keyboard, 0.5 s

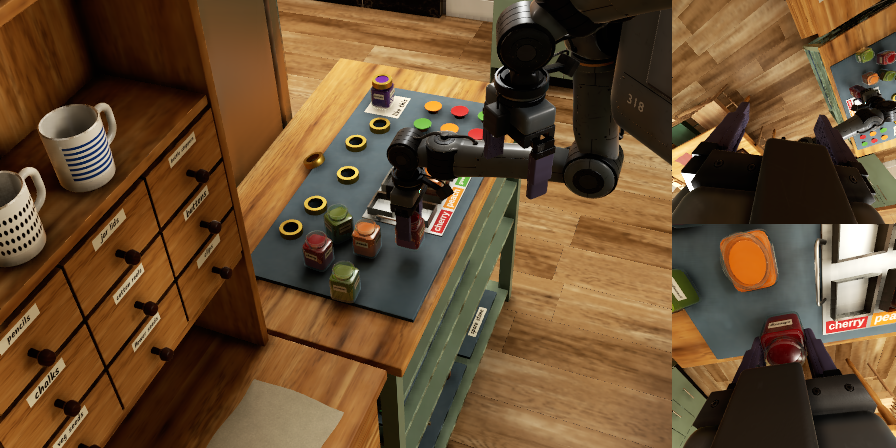R 60 1233 1336, 0 100 0, 41 0 91, 55. L 191 750 918, 0 100 0, -43 0 90, 94. Base. Camera 1333, -6 67 74, 100 8 0

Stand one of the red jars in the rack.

R> d26 r14 w107 x11
